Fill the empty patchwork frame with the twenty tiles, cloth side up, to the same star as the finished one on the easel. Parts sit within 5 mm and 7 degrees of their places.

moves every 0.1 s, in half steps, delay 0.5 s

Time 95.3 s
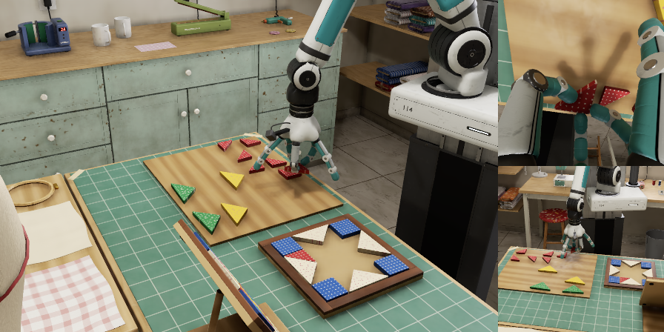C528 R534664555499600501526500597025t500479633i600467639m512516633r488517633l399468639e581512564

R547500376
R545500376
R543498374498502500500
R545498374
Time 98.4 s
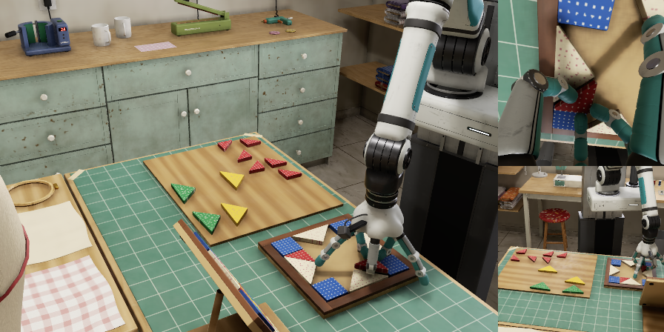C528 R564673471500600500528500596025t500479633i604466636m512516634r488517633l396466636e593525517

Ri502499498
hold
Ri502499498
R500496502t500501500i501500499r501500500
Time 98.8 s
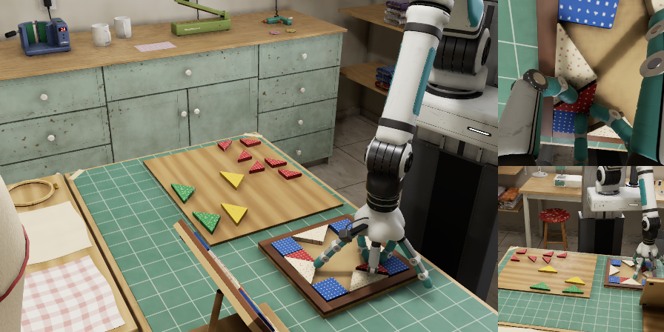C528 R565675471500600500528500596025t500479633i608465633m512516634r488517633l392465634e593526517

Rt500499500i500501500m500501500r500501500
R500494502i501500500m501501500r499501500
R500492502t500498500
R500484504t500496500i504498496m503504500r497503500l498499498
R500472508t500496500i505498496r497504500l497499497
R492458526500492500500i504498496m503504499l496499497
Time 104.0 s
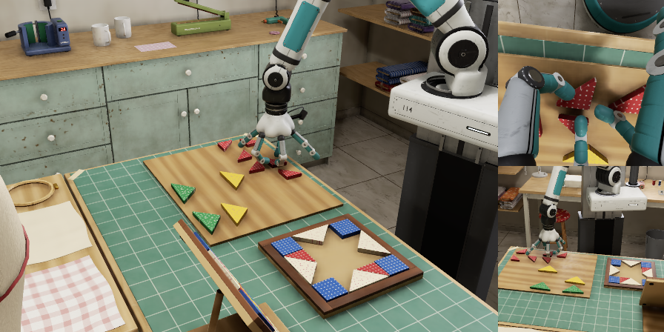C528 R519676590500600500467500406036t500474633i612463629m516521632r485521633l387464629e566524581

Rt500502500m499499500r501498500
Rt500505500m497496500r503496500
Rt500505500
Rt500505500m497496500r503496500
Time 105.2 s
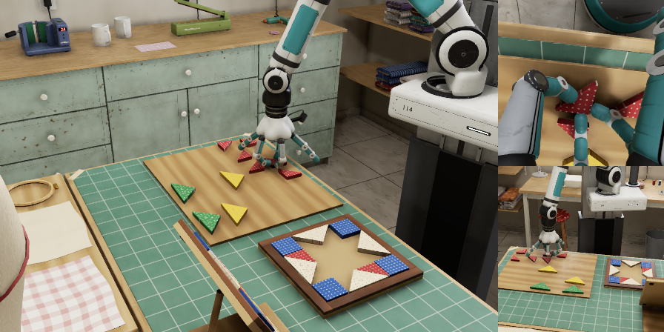C528 R519677590500600500467500406026t500479633i612463629m513517633r487517634l387464629e566524581

R511434430i496501503l506502504
R517452394
R519478372500498498500
R519494362
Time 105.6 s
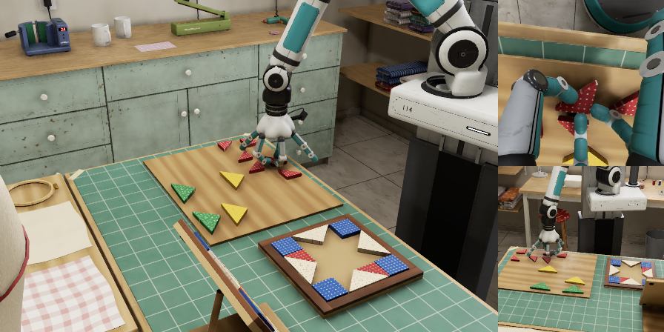C528 R519674589500600500467500406025t500480632i606466635m512517633r487517633l394466635e568522581

R519498362498498500500
R521498362498498500500
R521498362498496500500
R521500362
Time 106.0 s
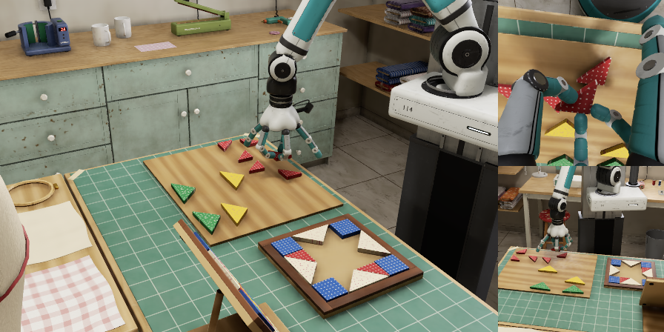C528 R521664573500600501467501406025t500480632i602467638m513517633r488517633l399467638e575516573

R521500362
R519500362498498500500
R519502364
R517512372496498500500
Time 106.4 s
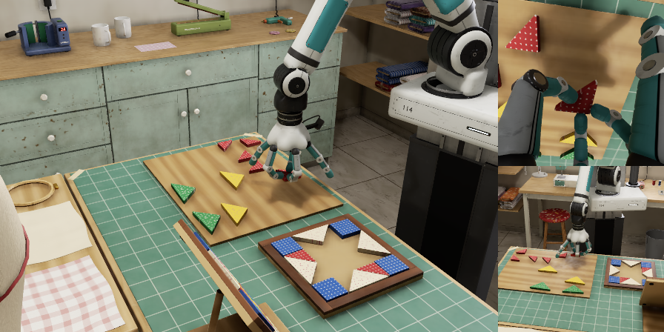C528 R526664539500600501469501405025t500480632i602467638m513517633r488517633l400467639e578515555

R515524386
R511528420498498500500
R508526454
R502514484
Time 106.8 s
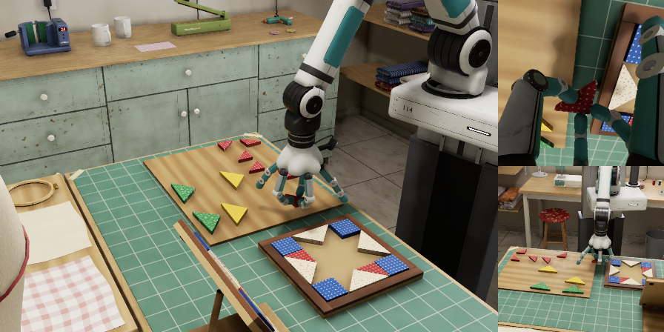C528 R530664510500600501470501404025t500480632i602467638m513517633r488517633l400467639e580518541

R500504498i499500501m498497498l501500501
hold
R500500502
Rt500502499i502499498
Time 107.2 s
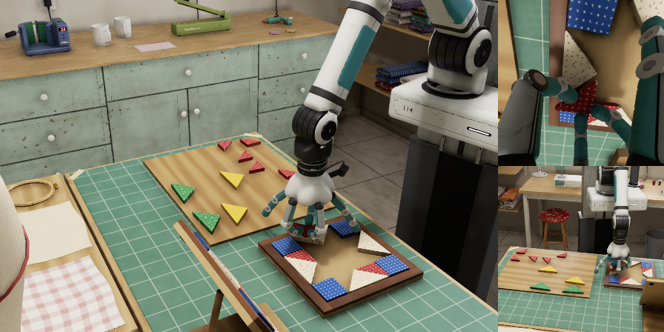C528 R533669491500600501471501404025t500480632i602467638m513517633r488517633l400467639e579525530

R500506502i504499497m499498498r502499499l499500499
R502512504t500501500l497499498
R502514504r501500500l496499497
R500512504i503499497m499499499l495499497
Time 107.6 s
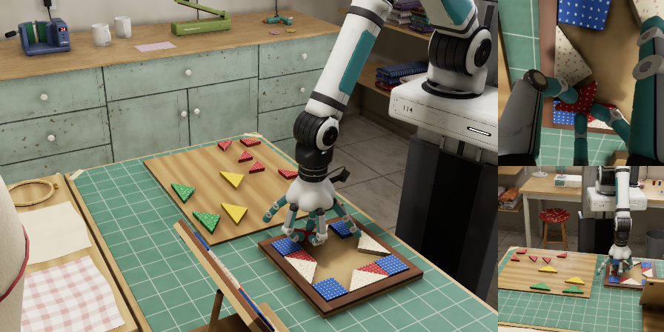C528 R533670491500600500472500404025t500480633i602467639m513517633r488517633l400468639e579525530

R498510504i503499497l496499497
R498508504l497499497
R496506504i501500499l497499498
R496504504
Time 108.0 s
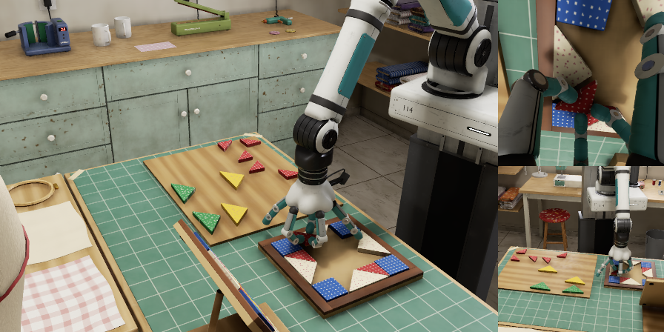C528 R533673491500600500472500404025t500479633i605466636m513516632r488517633l398467638e578527529

Rl498499499
Ri501500499l499499499
Rt500501499l498499498
hold
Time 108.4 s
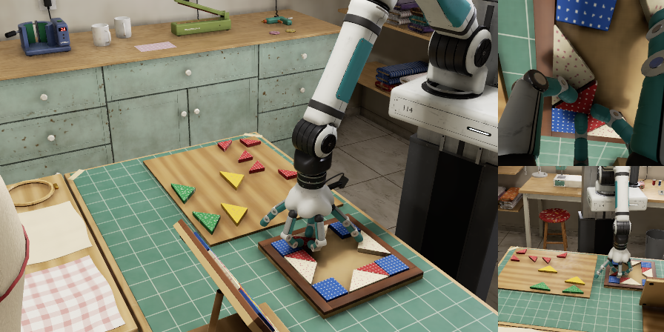C528 R532675491500600500471500404025t500479633i608465633m513516632r488517633l394466634e577528528

Rm500500501r500499500
Ri501499500
R500498504
Rm499499499
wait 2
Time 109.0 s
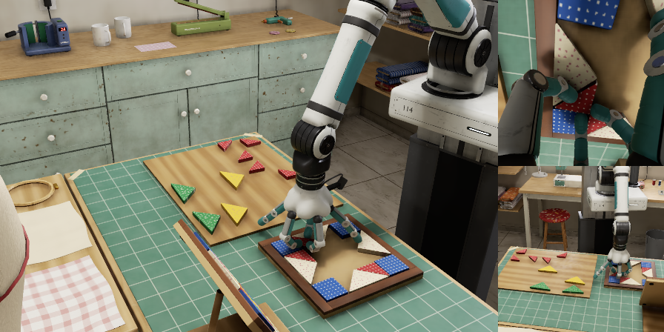C528 R532675491500600500471500404025t500479633i608465633m513516632r488517633l391465633e576528528

Rl499500499
R500496502m500500501l499500500
R500494502t500499500m501501500r500501500
R500492502r499501500l499500499
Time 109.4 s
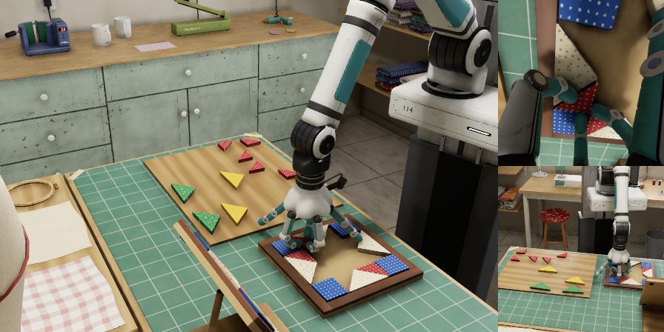C528 R532675492500600500471500404025t500480633i609464632m513516633r488516633l391465633e576528529

R500480504t500498500m501502500r499502500
R498464510t500495500i502499498m503504500r497504500l498499498
R488452542500494498500i503499497m502504500l497499497
R477452580500484498500l497499497
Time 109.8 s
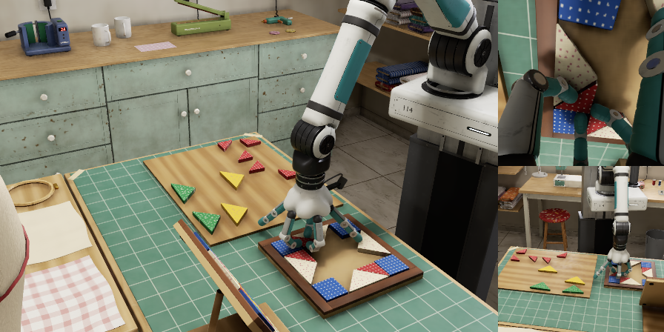C528 R532675492500600500471500404025t500480633i609464632m513517633r488516633l392465634e577528529

R467468610500470500500
R463486626500460500500
R461496630500452500500i501500499
R461498630500450500500l499500499
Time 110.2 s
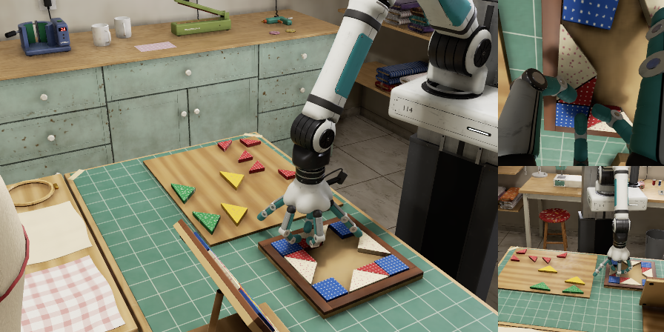C528 R531670493500600500472500404032t500476633i610464632m515519633r486519633l391465632e579524533

R461498632502448500500
R461500632502448502500
R461500630502448502500
R463498630502448500500
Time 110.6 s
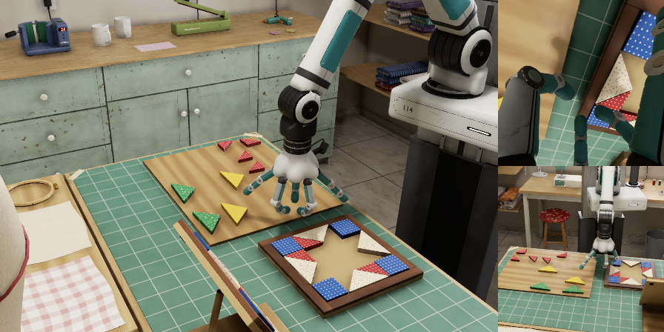C528 R524664517500600499495500400036t500474633i612463630m515521633r485521633l388464630e577519546

R461498632502448500500
R461500632502448500500
R461500630502448502500
R463500628500448502500
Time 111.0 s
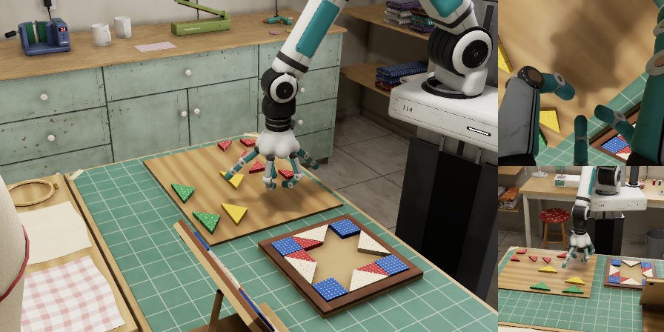C528 R517664541500600499529499404036t500474633i613463629m515521633r485521633l387464629e574518556

R465508622500450500500
R469516608502454500500
R479520578502466502500
R488518546502478502500
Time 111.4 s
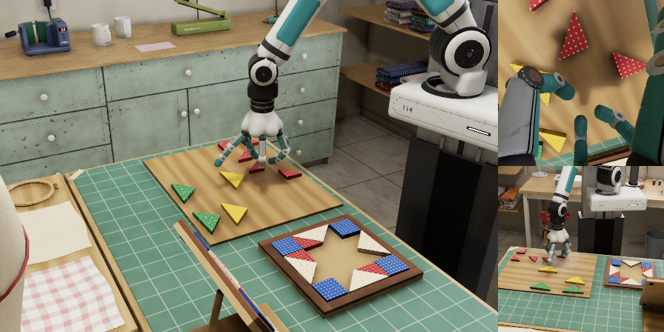C528 R507664572501600500566499425036t500474633i613463629m515521633r485521633l387464629e569521573

R496510518502488500500
R500502504
hold
hold
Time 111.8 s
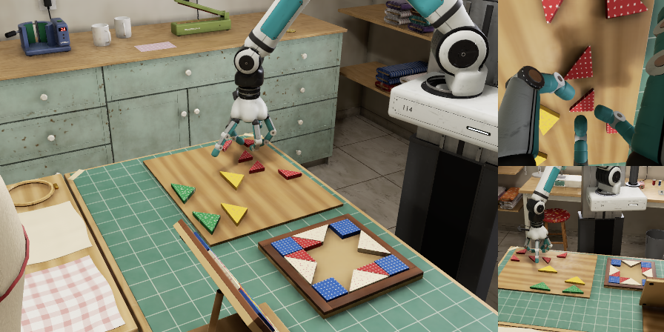C528 R500667597501600499588499452036t500474633i613463629m515521633r485521633l387464629e564527584

hold
R502498498
R504498496
hold
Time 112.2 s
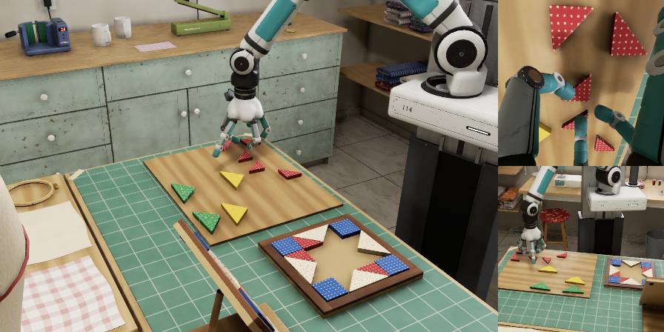C528 R498669601501600500591499459036t500474633i613463629m515521633r485521633l387464629e563529586

hold
hold
R504504496500500502500t500498500m501501500r499501500
R508512494
R506520496t500499500
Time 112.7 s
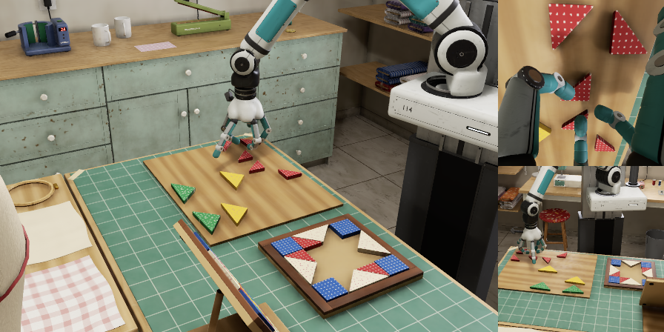C528 R499669601501600500591499459036t500474633i613463629m515521633r485521633l387464629e563529585

R504524498
R502526498
R502524500
R502518500
R502510500
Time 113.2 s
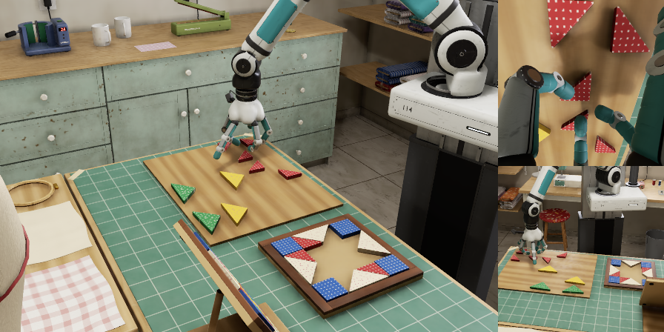C528 R499671600500600500591500459038t500472633i613463629m516522633r484522633l387464629e562529585

hold
hold
hold
Rt500504500m498497500r503497500
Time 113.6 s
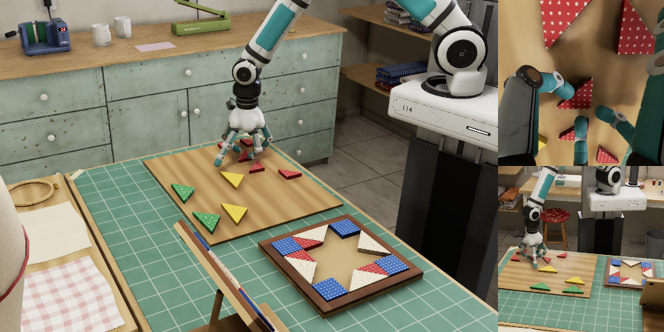C528 R499676600500600500591500459039t500473633i613463629m516522633r484522633l387464629e560532586

Rt500506500m497495500r504496500
Rr504495500
Rt500505499m497495499r504495499
Rt500504499m496496499r503495499
Rt500499500m496496500r500499499
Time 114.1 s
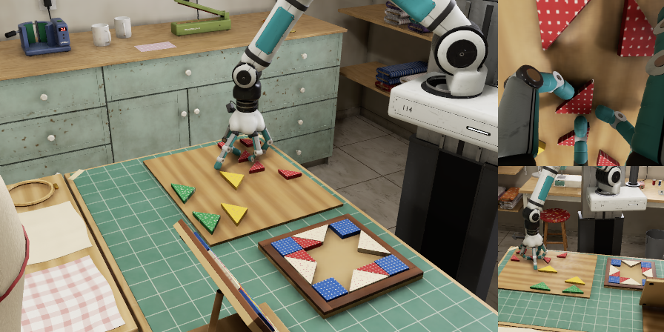C528 R499677600500600500591500459037t500473633i613463629m516522633r484521633l387464629e559533586

Rt500501498i499500501m499499498r501498498l501500501
Rt500502498i495502504m499499498r502498498l503501503
R502490500i494502505l504501504
R502474500i494502505l505501505
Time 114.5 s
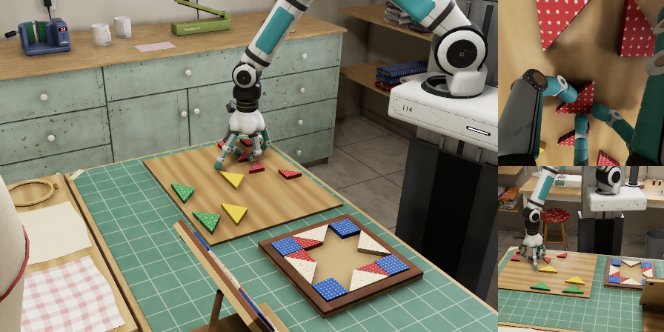C528 R499677600500600500591500459026t500479633i613463629m513517633r488517634l387464629e559533586

R508454482500498500500l506502505
R516434452i496501503
R525438418i496501503l502501502
R533462392500498500500i496501503l503501502
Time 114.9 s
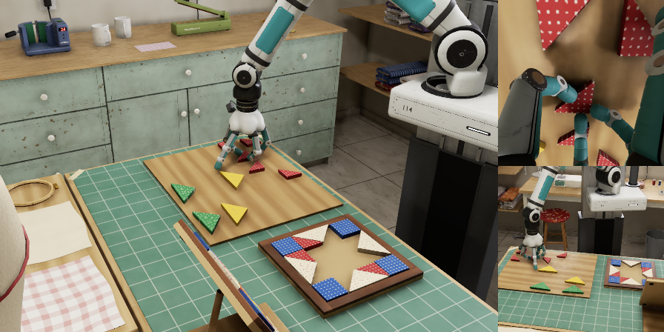C528 R499677600500600500591500459025t500479632i609465632m512516633r488516633l389464631e559533586

R539486376500496500500
R541496370500496500500m499498499l501500500
R541498370498496498500i498501501l502500501
R539498372498496500500i498501501l503501502
